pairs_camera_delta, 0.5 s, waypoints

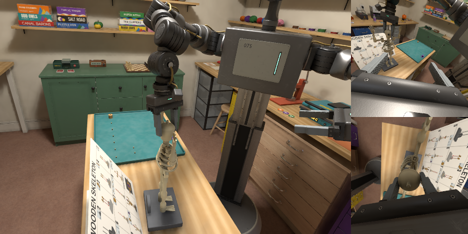R -29 40 690, 4 94 34, -75 25 -61, 52. L 364 11 610, -82 -5 57, 55 -34 76, 110. Base. Camera 726, 8 -89 -45

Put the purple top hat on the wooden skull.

R: position x=+0 y=-5 z=-3 grip=+15 | L: position x=+0 y=+0 z=+0 | base forward=+0 left=+0 turn_left=+0.0
